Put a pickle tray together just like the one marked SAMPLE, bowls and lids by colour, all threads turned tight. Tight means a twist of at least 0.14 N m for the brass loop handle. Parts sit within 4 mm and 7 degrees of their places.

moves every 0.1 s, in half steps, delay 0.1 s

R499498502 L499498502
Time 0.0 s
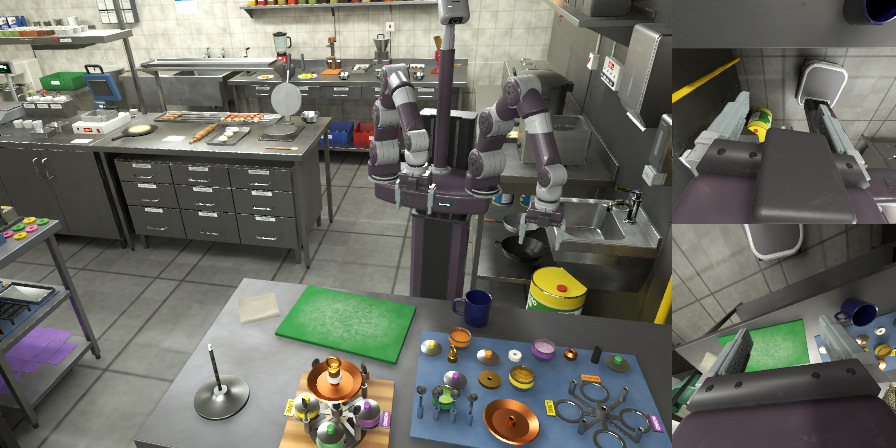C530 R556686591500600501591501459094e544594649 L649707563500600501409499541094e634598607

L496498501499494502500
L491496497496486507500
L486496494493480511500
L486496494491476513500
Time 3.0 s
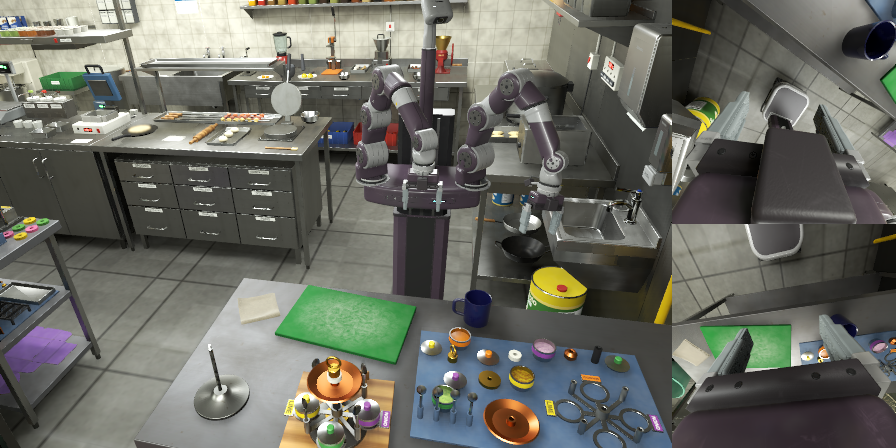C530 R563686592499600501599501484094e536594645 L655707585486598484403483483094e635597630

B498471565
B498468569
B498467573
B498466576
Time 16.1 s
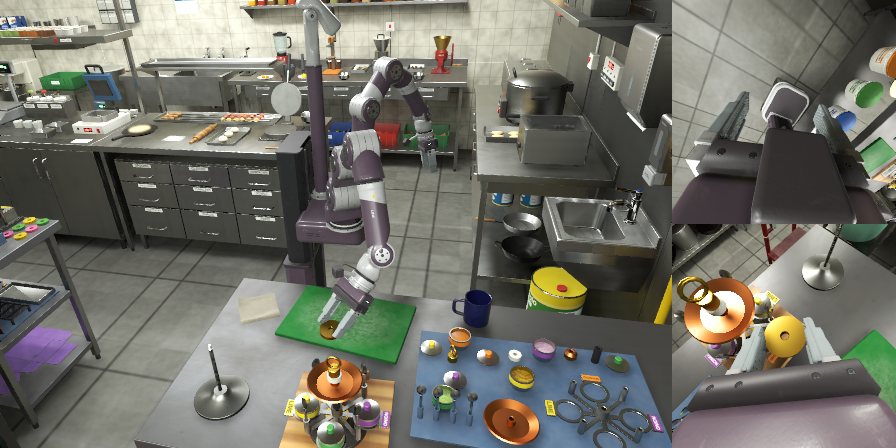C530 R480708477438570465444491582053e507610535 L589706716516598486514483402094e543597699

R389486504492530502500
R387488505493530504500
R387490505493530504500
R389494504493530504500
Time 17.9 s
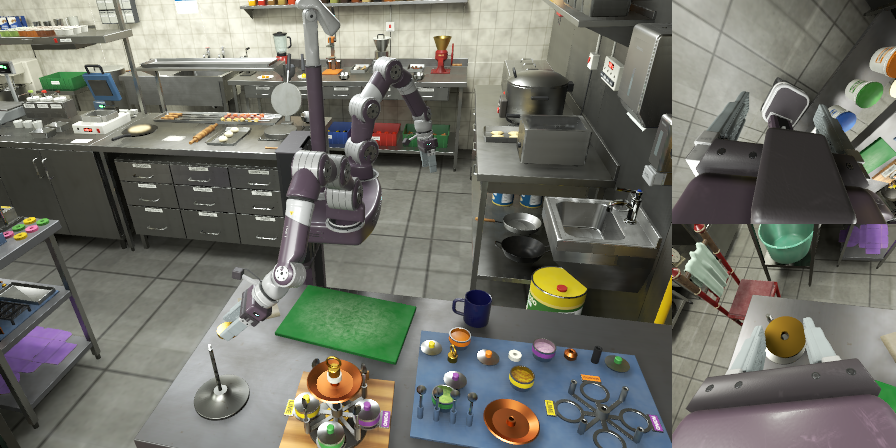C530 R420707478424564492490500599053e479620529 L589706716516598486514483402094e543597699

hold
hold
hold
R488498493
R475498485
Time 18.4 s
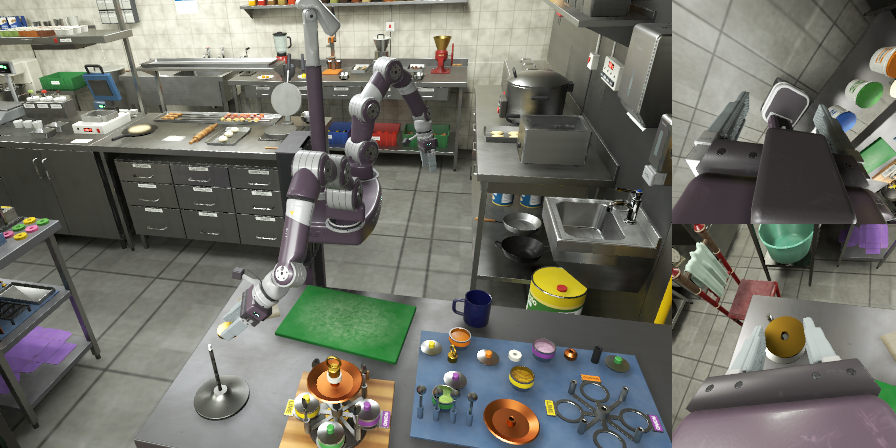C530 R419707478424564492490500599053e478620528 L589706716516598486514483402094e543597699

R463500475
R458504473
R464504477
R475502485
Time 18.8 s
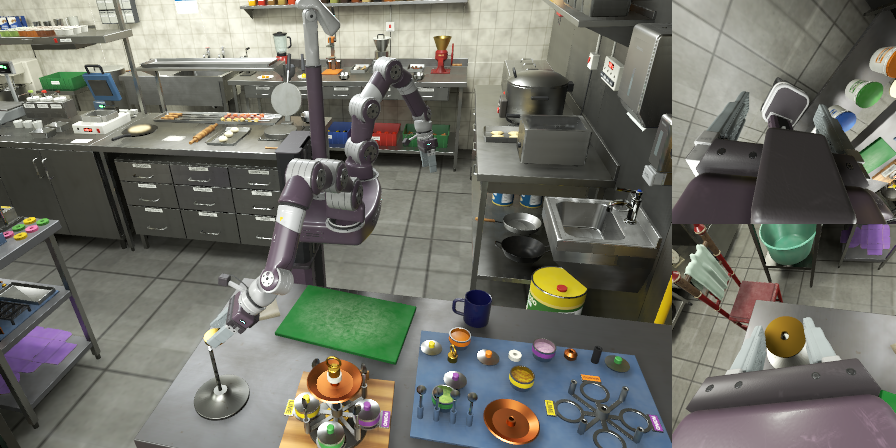C530 R411709472424564493490500599053e474625526 L589706716516598486514483402094e543597699

R485500492
R493502496
R498508499
R500510500
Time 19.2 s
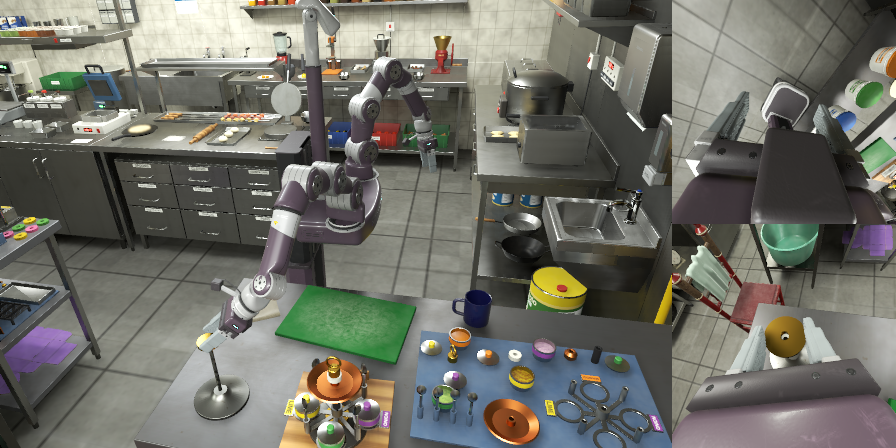C530 R408710471424564492490500599053e472628524 L589706716516598486514483402094e543597699

R502512501
R503514503
R503514503
R502514501
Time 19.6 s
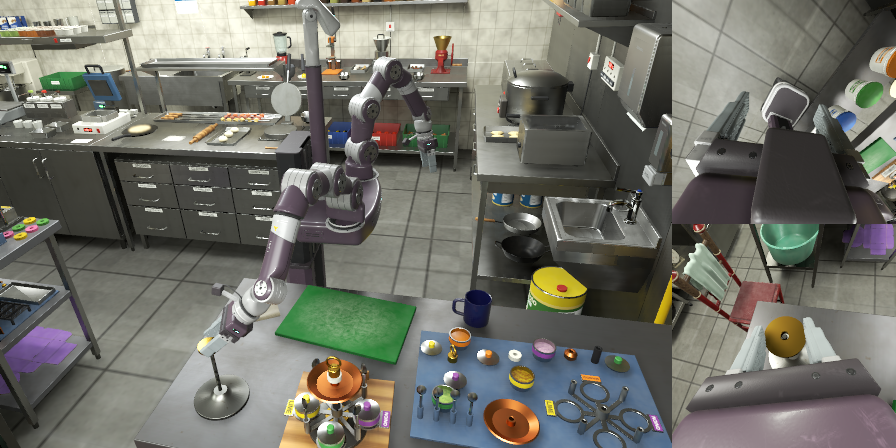C530 R409714471424564492490500599053e472630523 L589706716516598486514483402094e543597699

R502516501
R501520502
R501530502
R501540502
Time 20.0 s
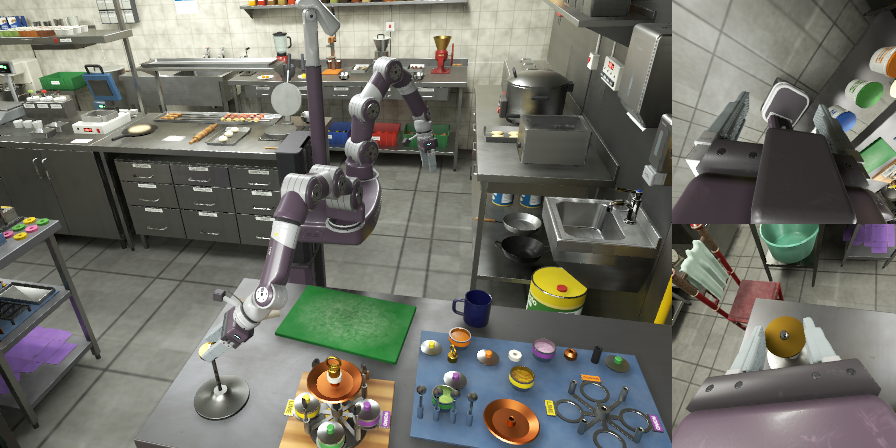C530 R409719471424564492490500599053e471634522 L589706716516598486514483402094e543597699

R501554502
R501566502
R501570502
R501572502
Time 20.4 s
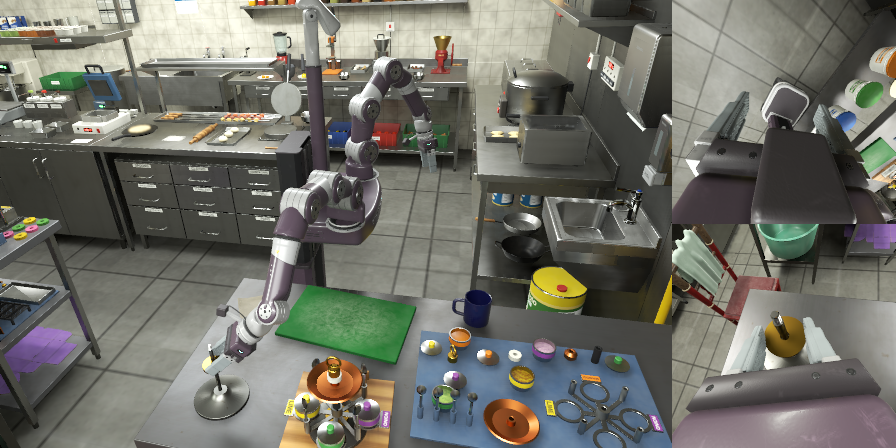C530 R409733471424564492490500599053e470645518 L589706716516598486514483402094e543597699

R501570502
R501562502
R501548502
R501534502
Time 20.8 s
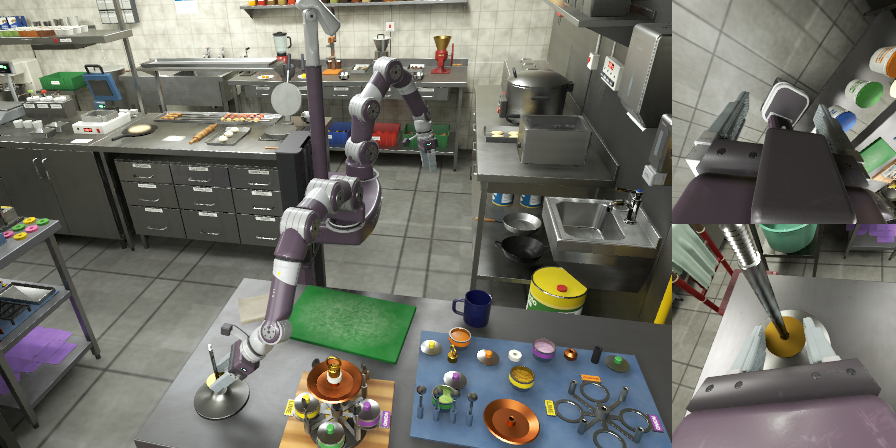C530 R409747471424564492490500599053e469656516 L589706716516598486514483402094e543597699

R501520502
R501512502
R501508502
R501504502
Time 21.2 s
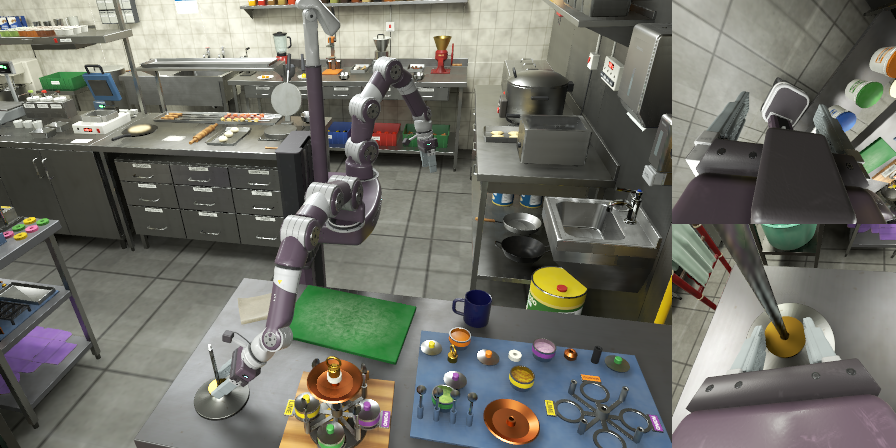C530 R409751471424564492490500599053e469660516 L589706716516598486514483402094e543597699

R501502502
R501502502500500500513
hold
hold
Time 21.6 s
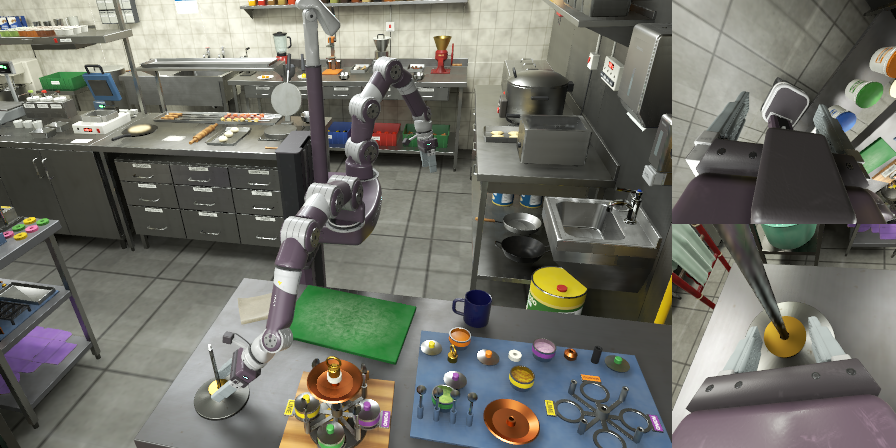C530 R409752471424564492490500599066e469661516 L589706716516598486514483402094e543597699

hold
hold
hold
R509490503
R520480504
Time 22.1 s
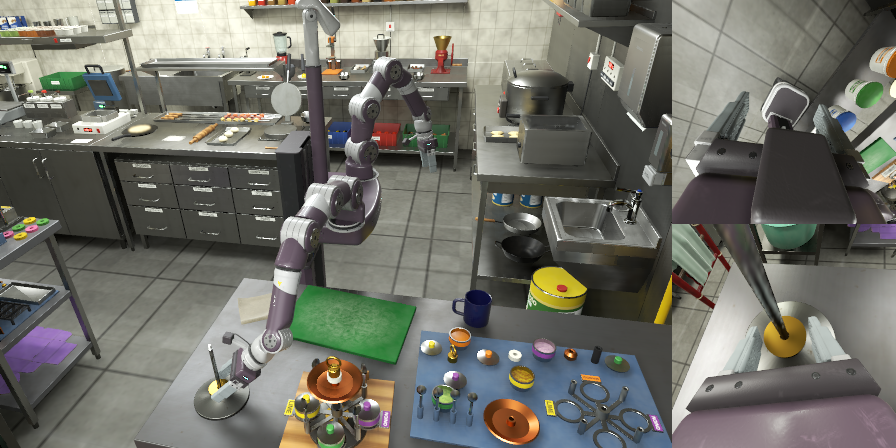C530 R409752471424564492490500599066e469660516 L589706716516598486514483402094e543597699

R534472509
R544466516502498499500
R560458526507492496500
R575456534508488493500
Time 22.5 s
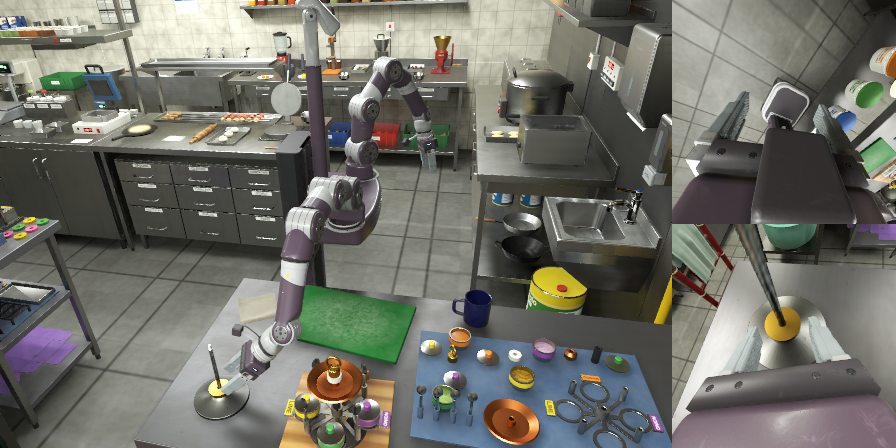C530 R419745473425565491486498599066e474650516 L589706716516598486514484402094e543597699

R586458537510486493500
R596460536512482492500
R603466530510480493500
R604470525511480495500
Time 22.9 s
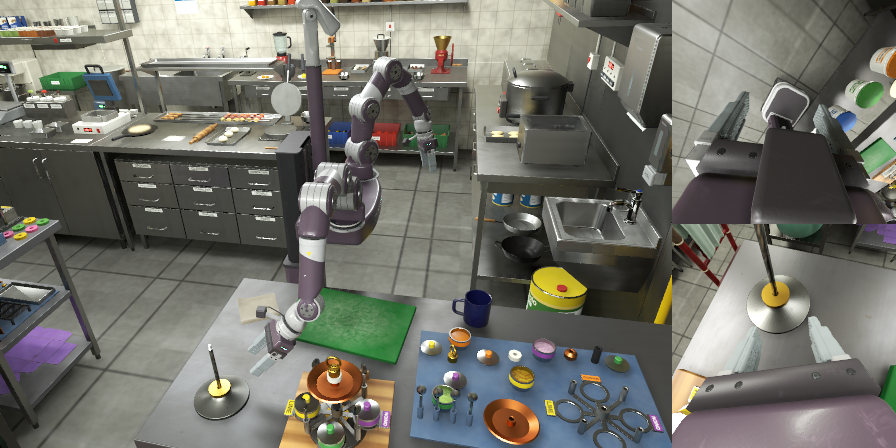C530 R439736480430570485473493596066e485635520 L589706716516598486514484402094e543597699

R606474520511476495500e560450513 Le500502500
R609476515511474495500
R610480511509472495500
R609482509509468495500
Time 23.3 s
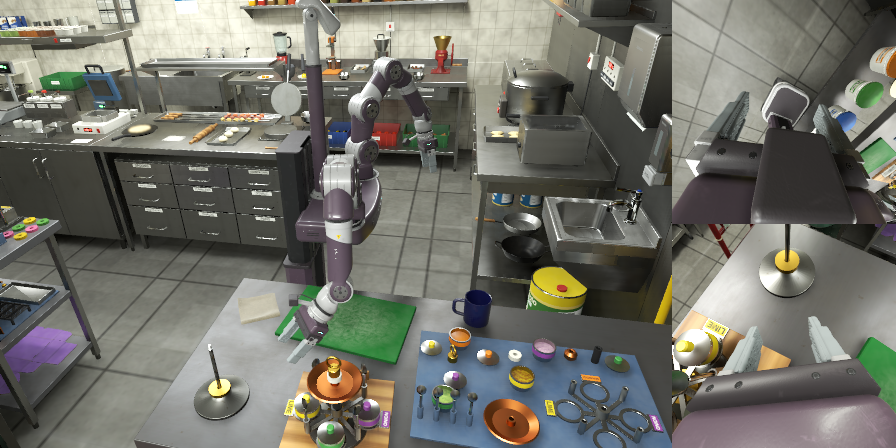C530 R462731483435573477455488588066e499625524 L589706716516598486514483402094e543598699

R611484507507466496500
R614486504505466496500
R613490502505466494500
R614492497503464495500
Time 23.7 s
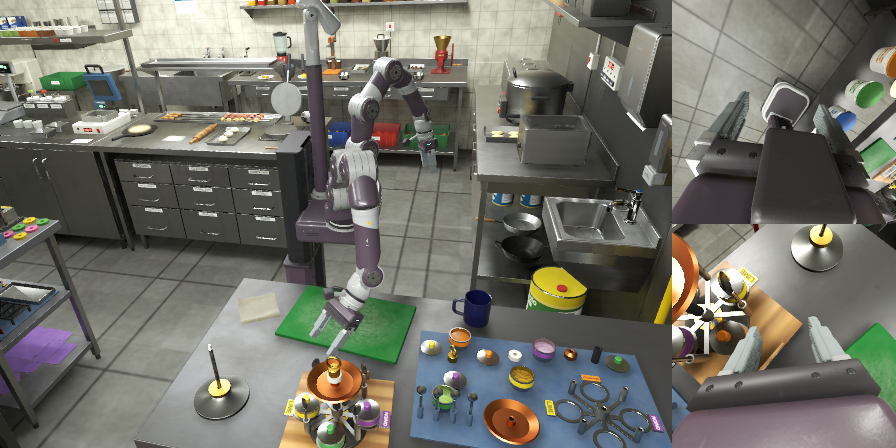C530 R486728483444575465434486574066e512620529 L589706717516598486514483402094e543598699

R613494495501462498500
R613494495501462498500
R615496493501464496500
R616496488499464496500
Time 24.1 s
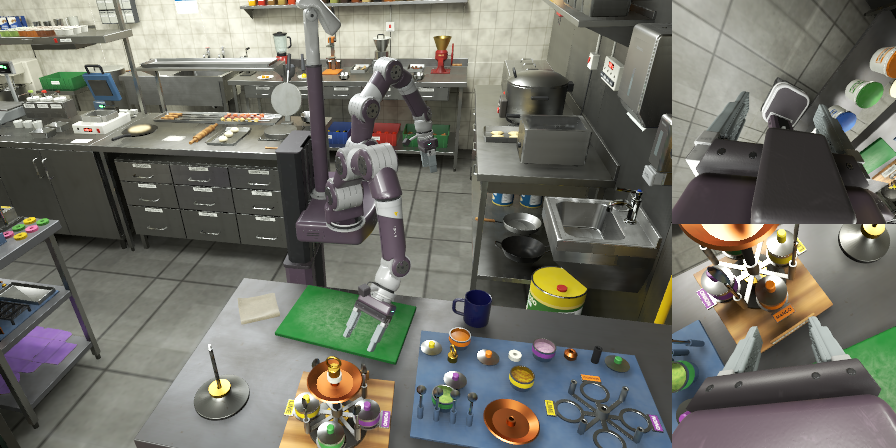C530 R511727482457576452416486553066e524619534 L589706717516598486514483402094e543598699

R617498488496464495500
R615500487496466495500
R615502487496468495500
R614504485494468495500
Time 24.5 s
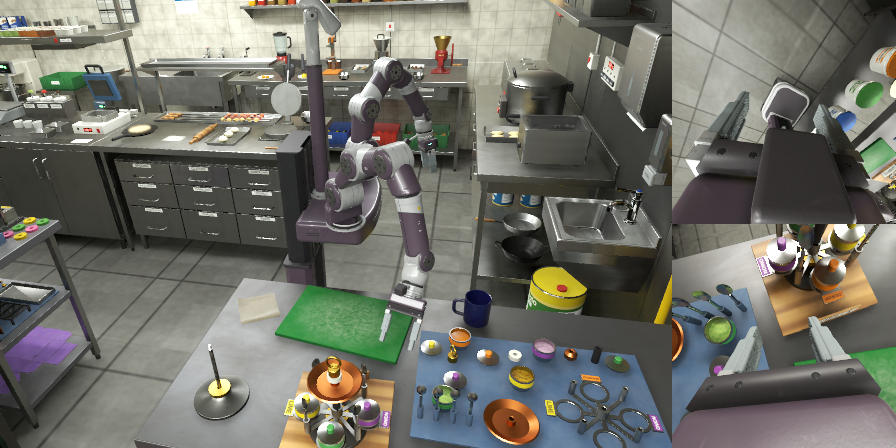C530 R536727479472576441406489532066e534621538 L589706717516598486514483402094e543598699

R614506483494470493500
R616506482494472493500
R615508480494474493500
R613510479494476493500
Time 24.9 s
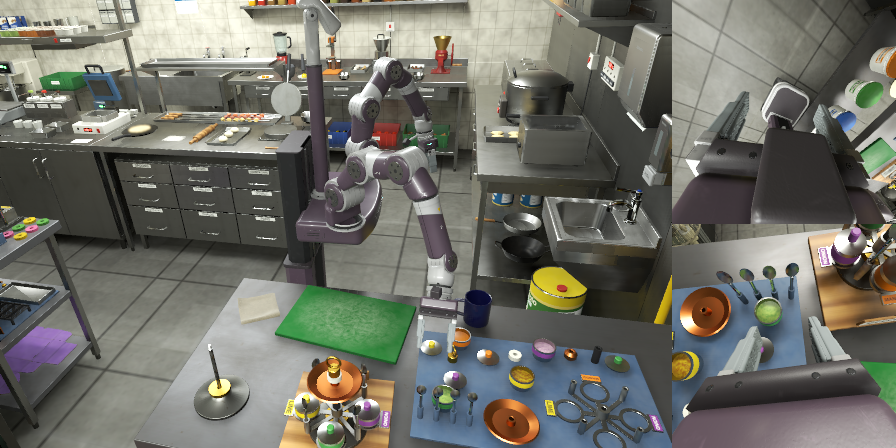C530 R560729475486574434401493513066e543627539 L589706717516598486514483402094e543598699

R612512477494478493500
R612514475494480493500
R611518473494480493500
R608520472494480493500
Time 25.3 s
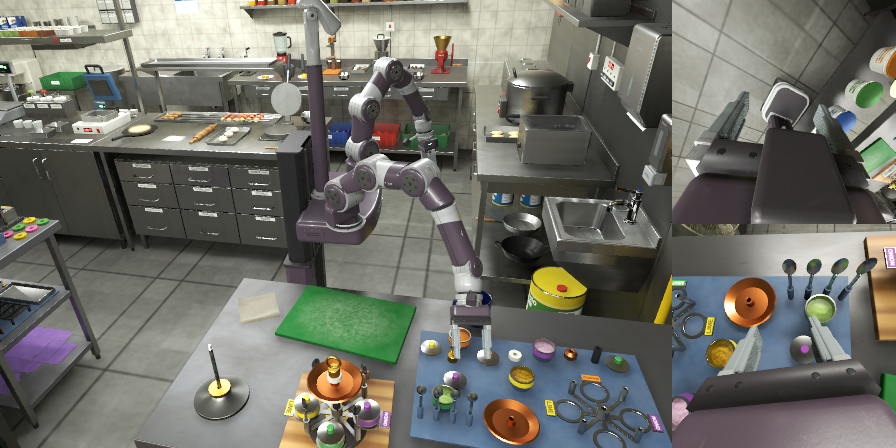C530 R584733469499572430400497499066e552638539 L589706717516598486514483402094e543598699

R596520473496482493500
R582518475496484495500
R563512479496488495500
R544508485497492497500
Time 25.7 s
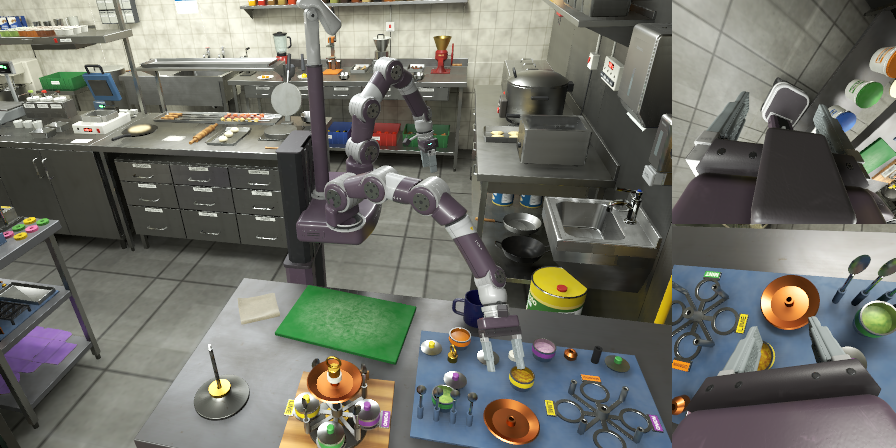C530 R601738464508570429401499488066e557650538 L589706716516598486514483402094e543598699

R523504493
hold
R500498500499498498500
hold
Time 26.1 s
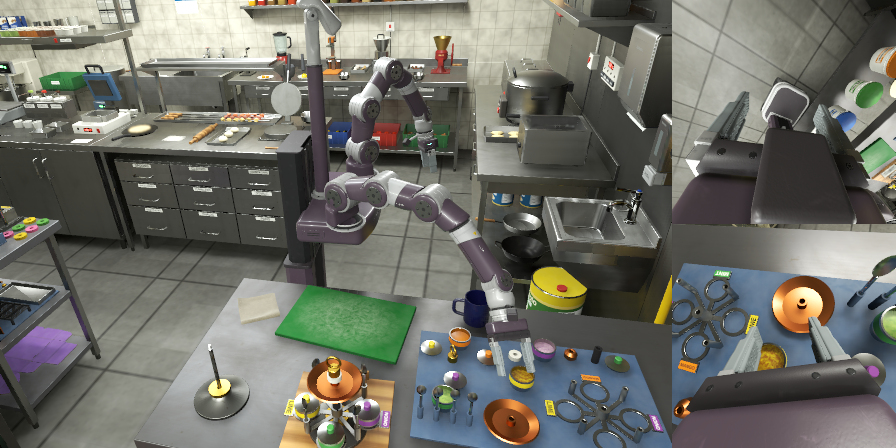C530 R604738463509569429401500487066e558653538 L589706717516598486514483402094e543598699

hold
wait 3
R496498501
hold
hold
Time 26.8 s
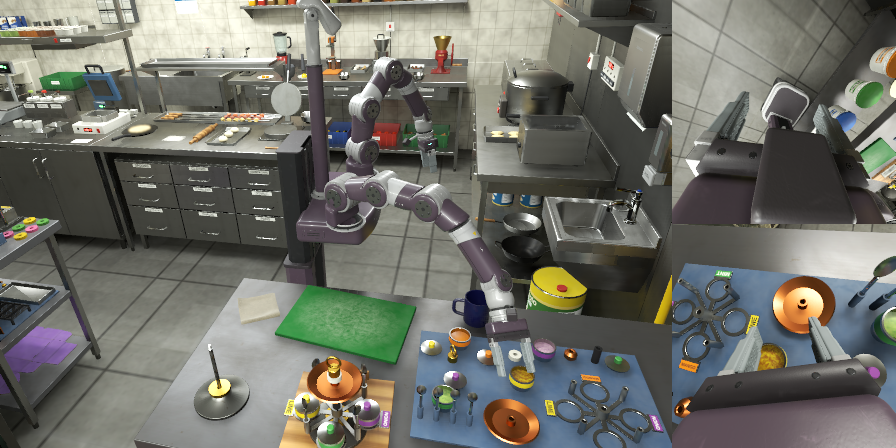C530 R604739463510569429401500486066e558652537 L589706717516598486514483402094e543598699

hold
B503500500
B511500499
B523500498
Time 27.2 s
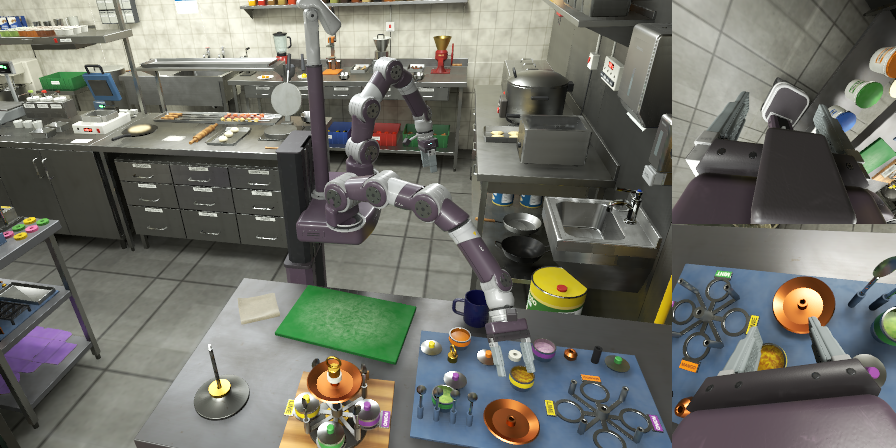C530 R605738463510569429401500486066e560653537 L590706716516598486514483402094e545598699

B535500497
B545500496
B553499495
B557499495
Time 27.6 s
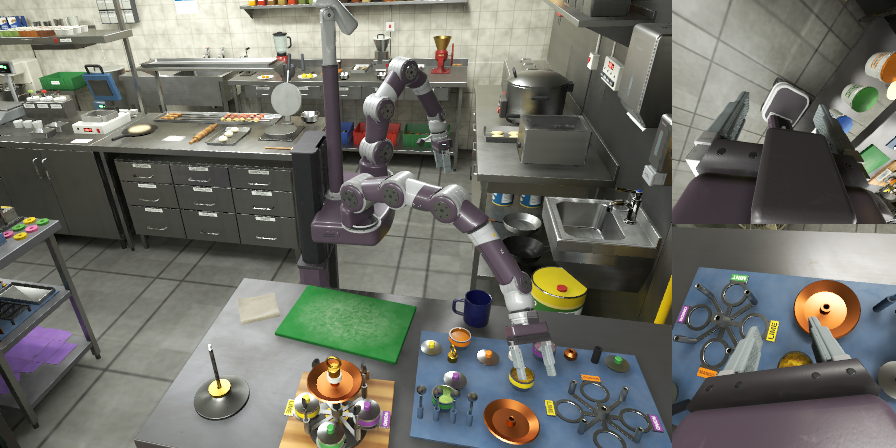C530 R621738458509569429401500487066e576653533 L610706711515598485513483402094e563598694

B559500494
B558500494
B554499495
B548499496
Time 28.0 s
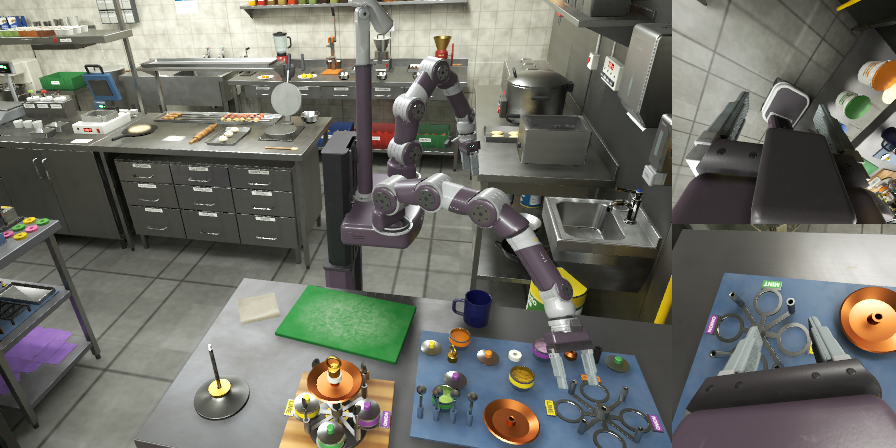C530 R643739450508569428401500489066e599652526 L636707704515598485511483402094e588598688

B539500497
B528500497
B516500498
hold
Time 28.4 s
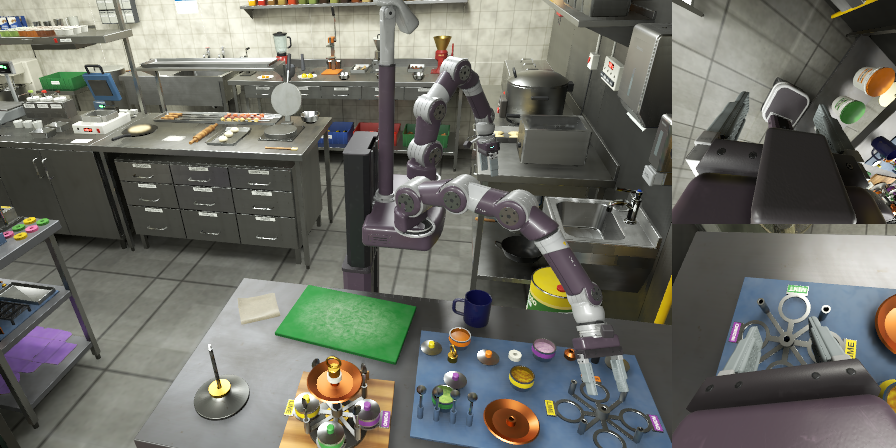C530 R654739446507569428400500490066e610652523 L649707700515598485511483402094e601597685

hold
hold
hold
hold
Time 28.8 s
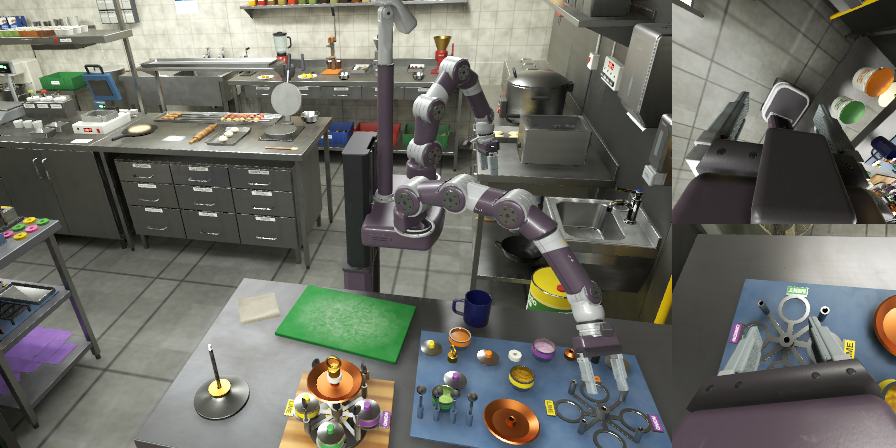C530 R653738446507569428400500490066e610652523 L648706701515598485511483402094e601598685

hold
hold
hold
R495504510500500500503
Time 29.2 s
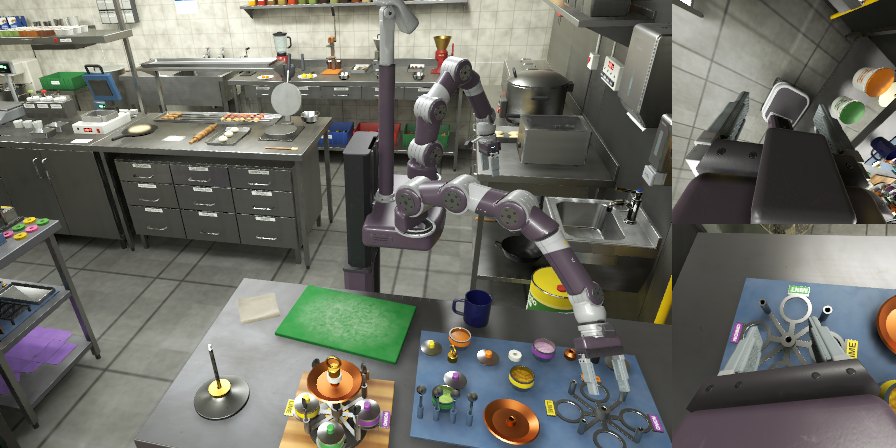C530 R654739446507569428401500490066e610652523 L649706700515598485511483402094e601598685

R496514520
R497520526
R498520528
R495512518
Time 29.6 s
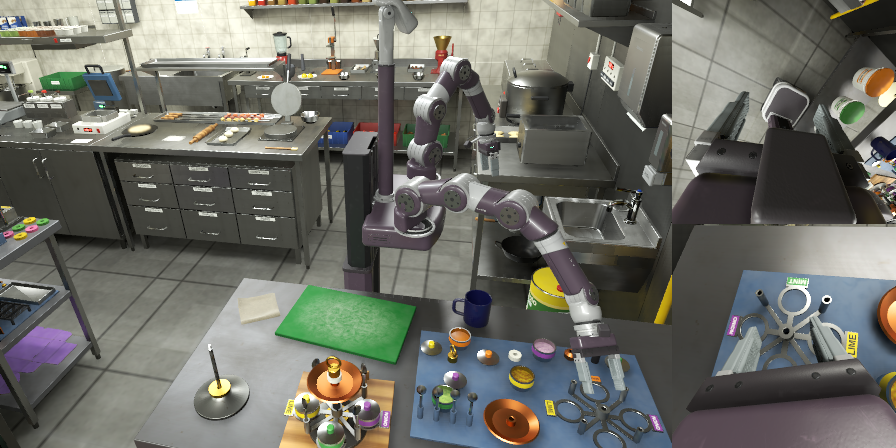C530 R654743451507569428401500490069e612653524 L649706700515598485511483402094e601598685

R496502507
hold
hold
R499506490500500500470
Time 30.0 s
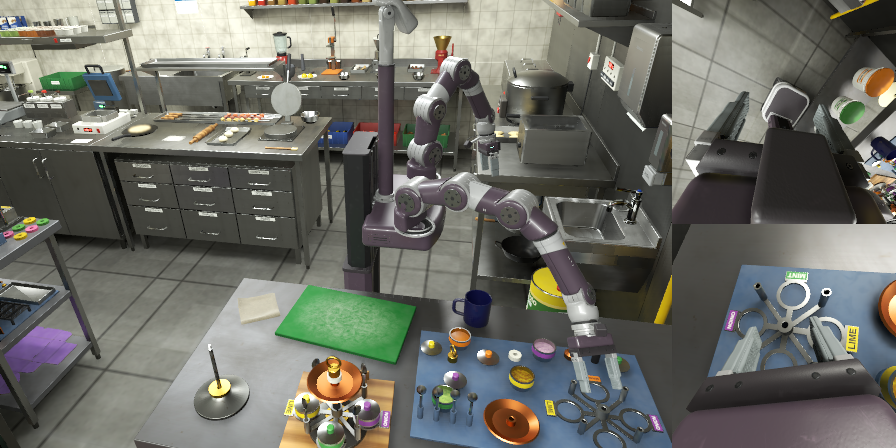C530 R653743452507569428401500490069e612653525 L648706700515598485511483402094e601598685

R502516479
R502528472
R502534470
R501534477499498498500
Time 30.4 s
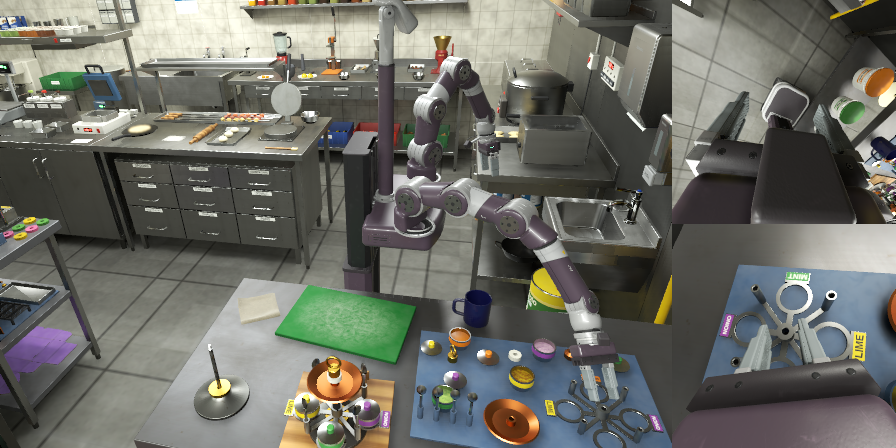C530 R654749446507570429400499490039e611662522 L649706700515598485511483402094e601598685

R500528487
R500520494499500498500
R499514498
R500508500
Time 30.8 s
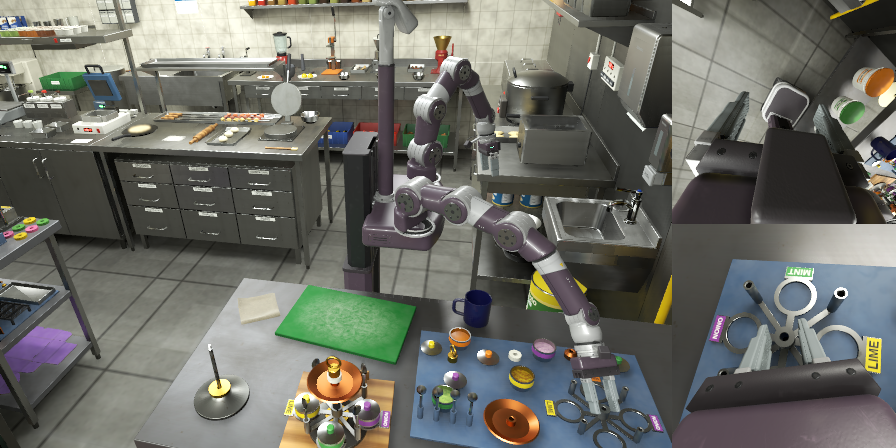C530 R654754444507570429401500490039e611669521 L649706700515598485511483402094e601598685

R498504501
R498502501
R498500501
hold
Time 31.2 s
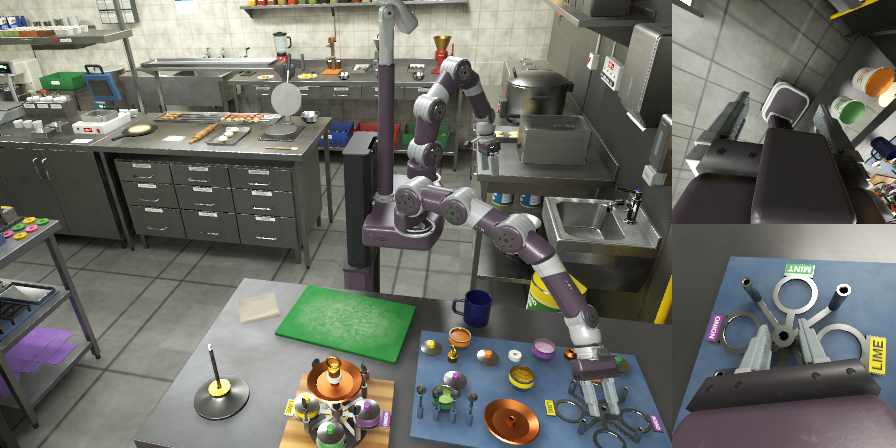C530 R654756444508570429401500490039e611670521 L649706700515598485511483402094e601598685

R498498501500500500461
hold
hold
hold
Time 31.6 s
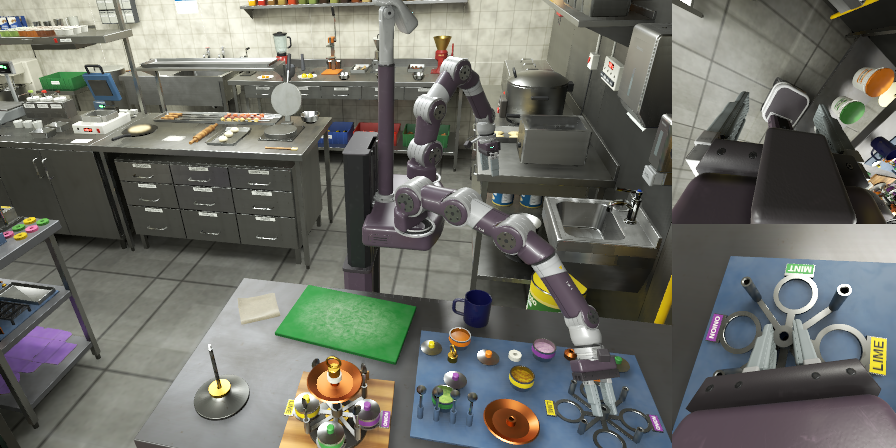C530 R654756444508570429401500490026e611670521 L649706700515598485511483402094e601598685

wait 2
R498486501
R496472501
R490454501500502500500
R476446505500506500500
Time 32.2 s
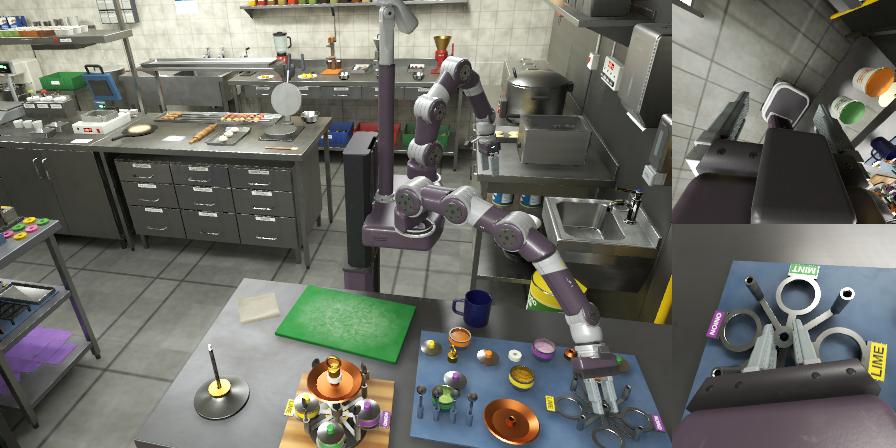C530 R654751444507570429400500490025e611665521 L649706700515598485511483402094e601598685

R462434507500508500500
R448426507500510500500
R433422505500512500500
R418422506500514500500
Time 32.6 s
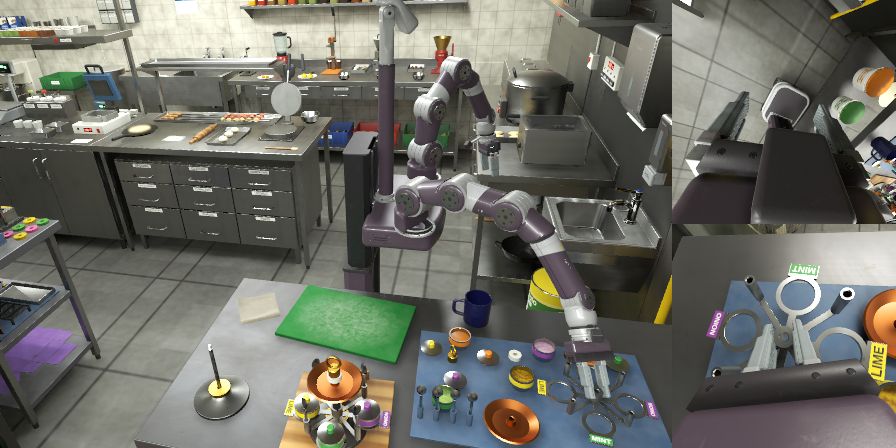C530 R644737445503570428400501497025e606647521 L649706700515598485511483402094e601598685

R411426508500516500500
R407432509501516502500
R402438508501516502500
R400440507498516501500
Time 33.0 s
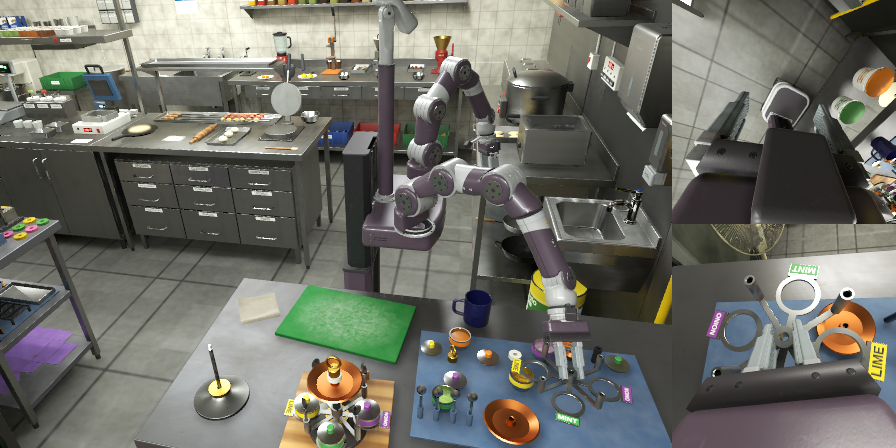C530 R624723447495570429400501507025e597630523 L649706700515598485511483402094e601598685

R398444508500518500500
R396446508501522502500
R394450509501522502500
R392452509500524500500
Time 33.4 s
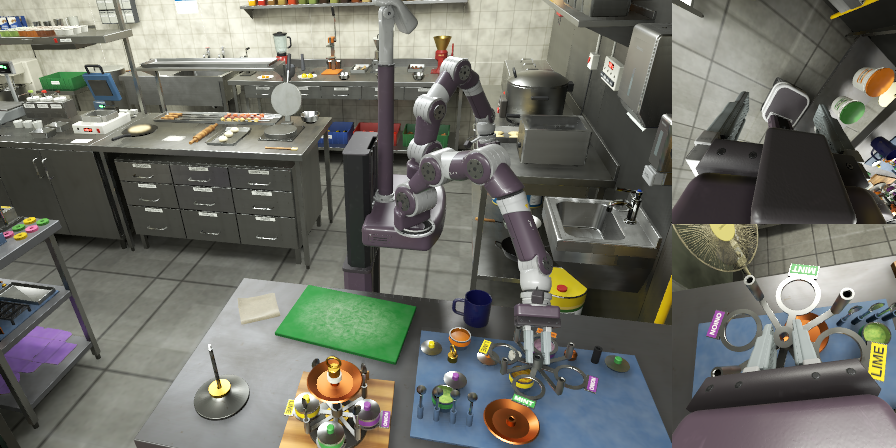C530 R603712448486570430402501521025e586618526 L648706700515598485511483402094e602598685

R393454511500524500500
R391456512499526502500
R390458510499526502500
R390460510500526500500
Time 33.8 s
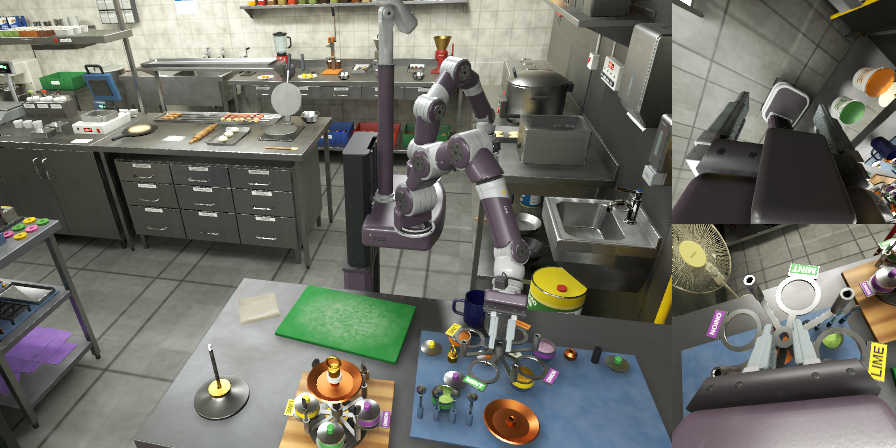C530 R580703450473570433407501538025e575609529 L648706700515598485511483402094e602598685

R388462510500528500500
R387464513500530500500
R387464513501530502500
R387466513499528502500
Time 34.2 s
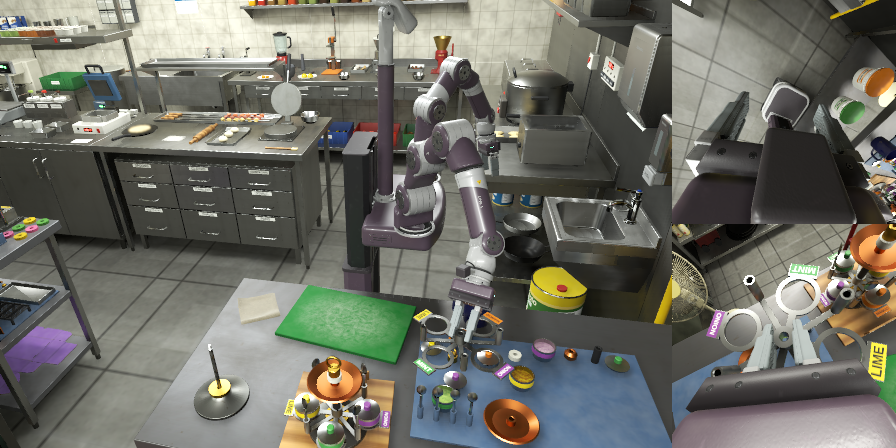C530 R557696453461570441417501556025e566604532 L648706700515598485511483402094e602598685

R387468513498528501500
R387470513500530500500
R389470512501530502500
R387474513499530502500
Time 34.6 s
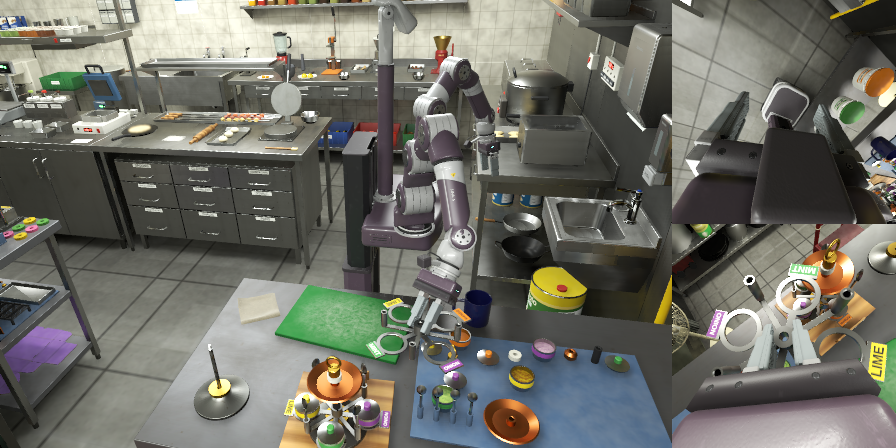C530 R533690455449570450430500572025e557601534 L648706700515598485511483402094e602598685

R389476512499530502500
R389476512500530500500
R389478512500528500500
R388482515499528502500
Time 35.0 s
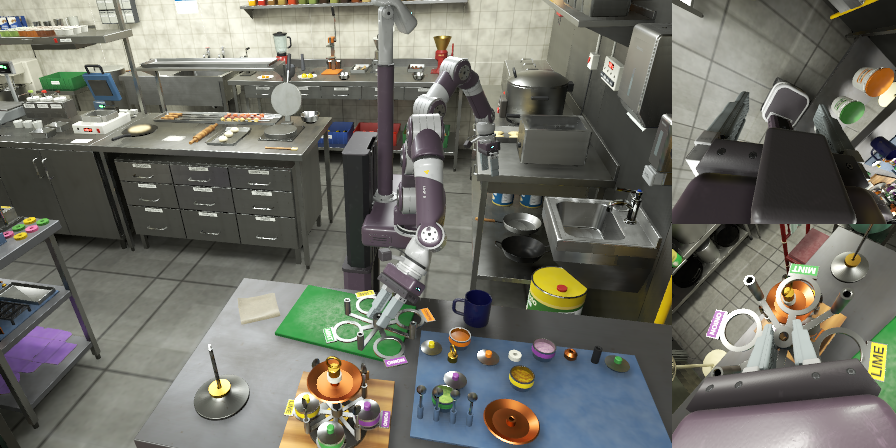C530 R509686458440570462447500585025e549601533 L648706700515598485511483402094e602598685

R388484515499528502500
R389486514499526502500 L501500502
R389490514498524501500
R389494512498524501500
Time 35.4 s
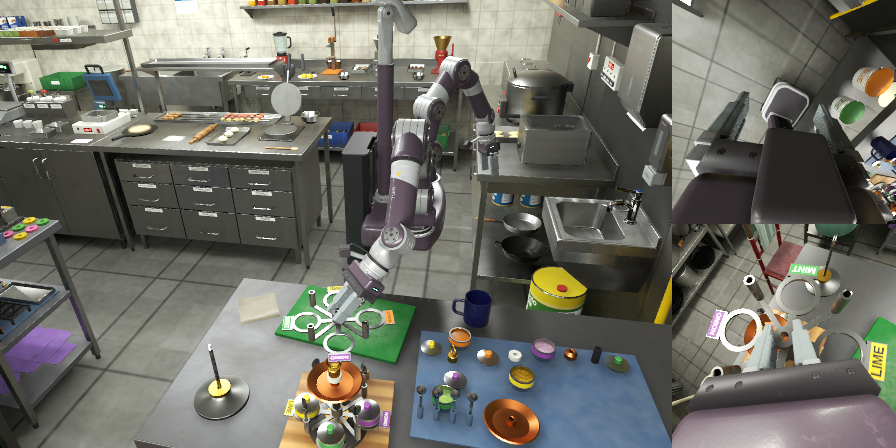C530 R485685461434570474464501593025e539604530 L648706700515598485511483402094e602598685

R389500512501524502500
R389506514501522502500
R393516513499518502500
R399526511499516502500
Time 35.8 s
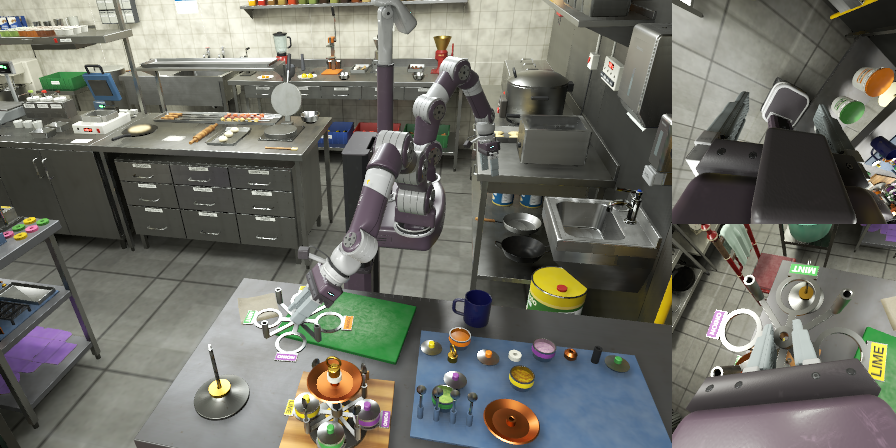C530 R461687463430570486480500598025e528610525 L648706700515598485511483402094e602598685

R419540509499514502500
R442548509499512502500
R466544506499508502500
R485536505500504500500
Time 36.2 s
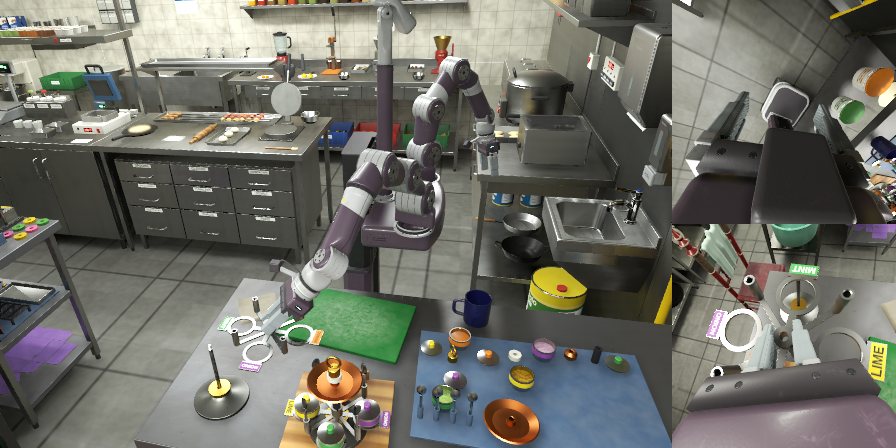C530 R447697465429570492489500599025e519620521 L648706700515598485511483402094e602598685

R499518502500502500500
hold
R502496501
hold
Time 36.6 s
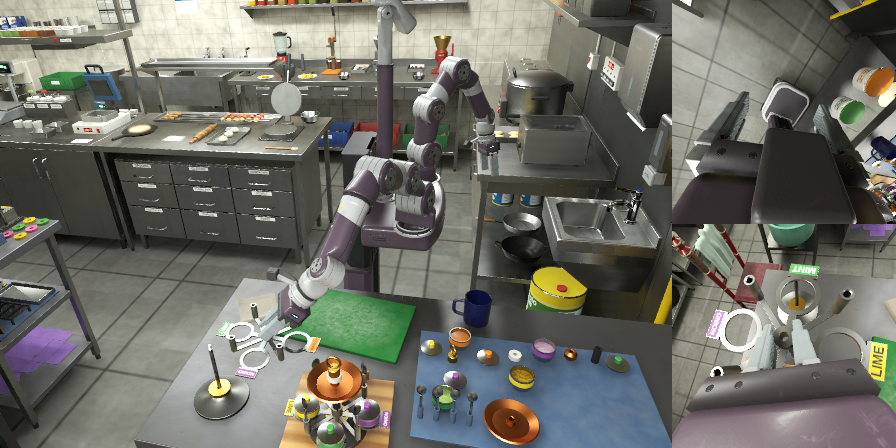C530 R447700465429570493490500599025e518622520 L648706700515598485511483402094e602598685

B499500500
B491500500
B477500500
B463501500
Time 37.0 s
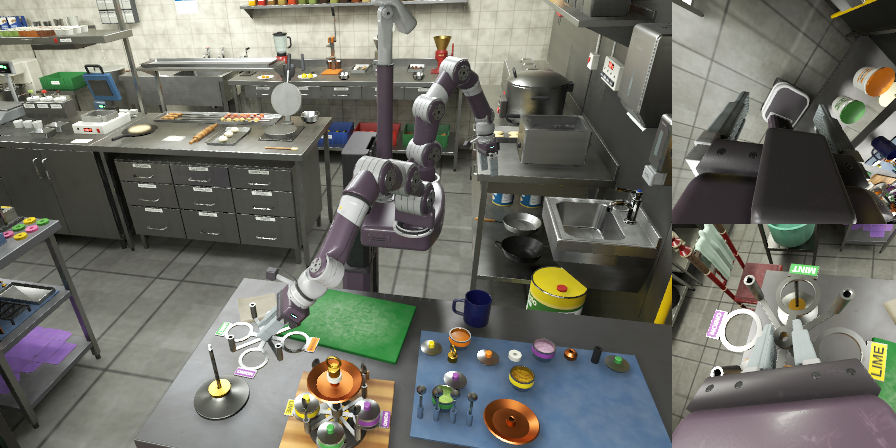C530 R444700465428569493490500599025e514622521 L646707701514598485511484402094e597598686

B453501500
B451501500
B456500500
B466500500
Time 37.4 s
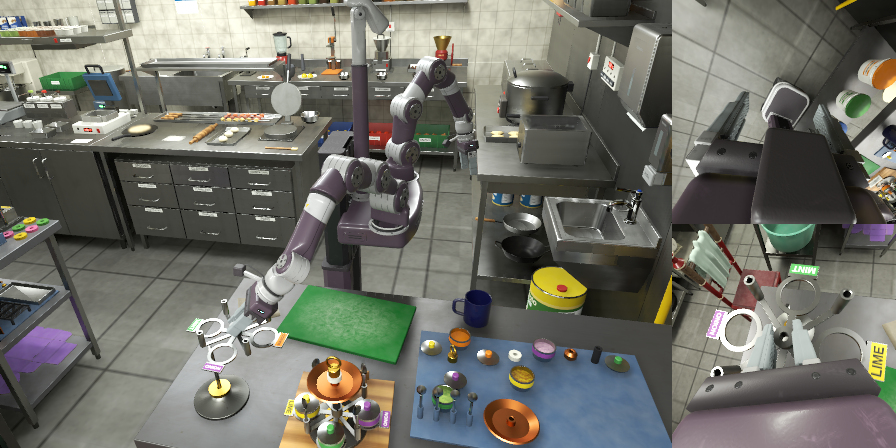C530 R422700471429570492490500599025e495622526 L623706707516598485511483402094e578598691

B482500500
hold
hold
hold
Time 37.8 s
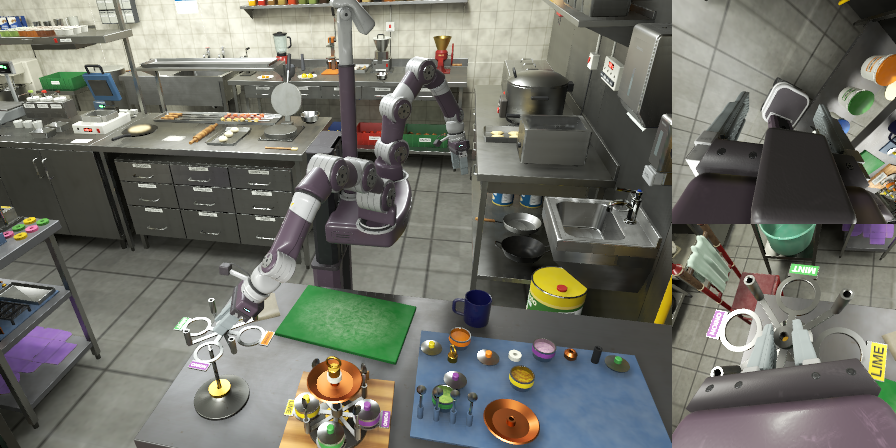C530 R420700472429570493490500599025e491622527 L621707707515598485511483402094e574598692

hold
hold
hold
hold
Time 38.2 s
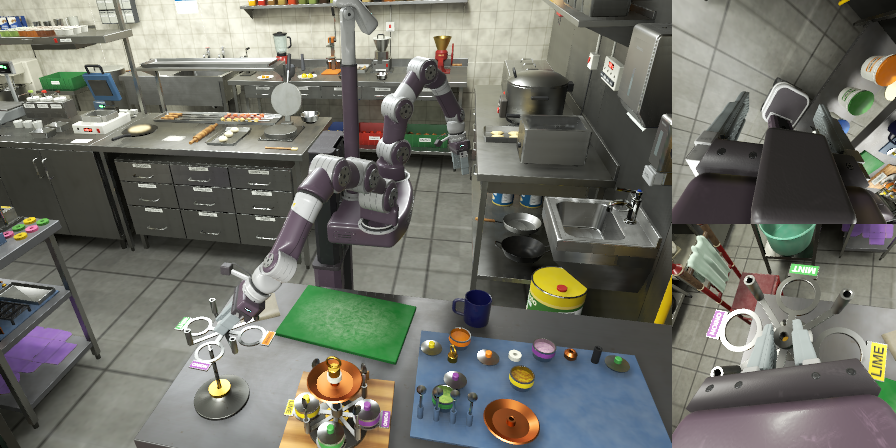C530 R418700472429570493490500599025e490622527 L620706707515598485511483402094e574598692

hold
R507504502
R505514503
R504520501
